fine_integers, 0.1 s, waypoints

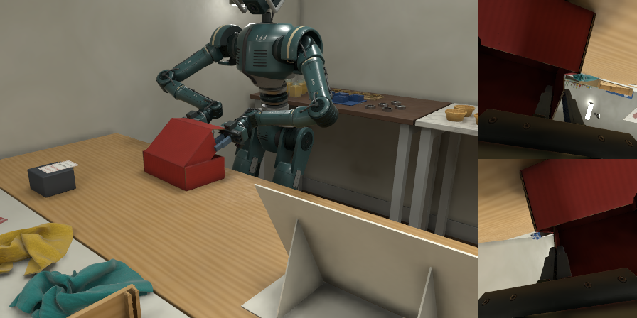R 447 -87 128, 95 -3 -32, 5 100 5, 2. L 448 149 127, 94 3 -33, -5 100 -4, 20. Base. Camera 1403 1293 586, -65 -69 -32, -73 69 -1
44657,-8652,12835,761,18949,121,206,44843,14920,12691,-794,19077,-69,2037,0,0,0

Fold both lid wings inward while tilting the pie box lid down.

44754,-8730,12638,820,19158,34,0,43175,15287,13509,-757,19091,37,2037,-7,3,0
